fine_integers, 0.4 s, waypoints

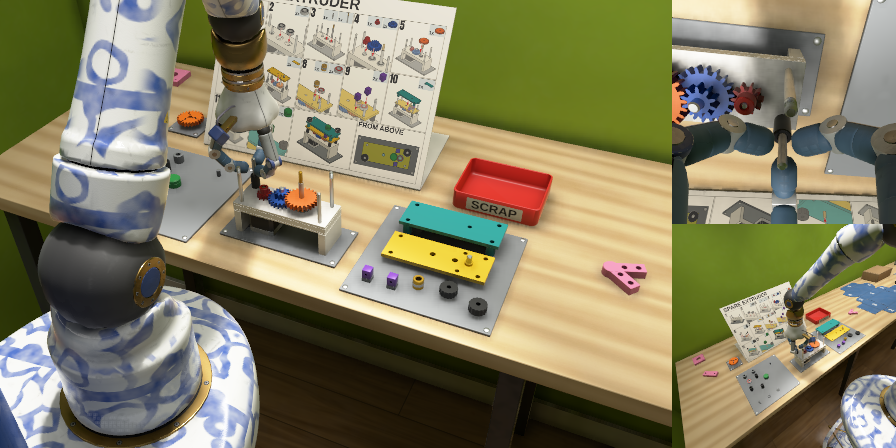R 486 46 85, 1 0 -100, 52 85 0, 14, tips 0 -16 132, 13 7 132, -13 8 132. Base. Camera -343 -363 694, 75 25 -62, 31 -95 -1
48590,4637,8550,8468,30121,15,1442,0,-1607,13215,1259,732,13230,-1295,755,13236,0,0,0

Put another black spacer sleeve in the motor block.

48614,4638,8548,8492,30115,17,2002,0,-1817,13225,1582,901,13245,-1502,925,13248,17,1,0
